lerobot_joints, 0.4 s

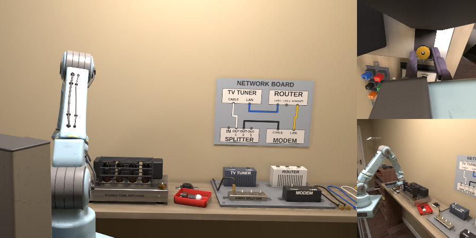R joints -35 35 13 115 -66 50 120, 443 268 82, 31 -30 -90, -70 -72 -1, 28. Torso joints 552. Base. Camera -661 -702 546, 88 46 -15, 47 -88 3
{"j1.pos": -35.2, "j2.pos": 35.1, "j3.pos": 13.1, "j4.pos": 115.4, "j5.pos": -65.7, "j6.pos": 50.5, "j7.pos": 120.3, "grip.pos": 40, "t1.pos": 551.8, "forward.pos": 0.0, "left.pos": 0.0, "turn_left.pos": 0.0}

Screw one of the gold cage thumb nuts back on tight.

{"j1.pos": -36.4, "j2.pos": 36.0, "j3.pos": 13.0, "j4.pos": 113.6, "j5.pos": -64.9, "j6.pos": 52.2, "j7.pos": 119.4, "grip.pos": 40, "t1.pos": 551.8, "forward.pos": -0.1, "left.pos": -0.1, "turn_left.pos": 0.0}
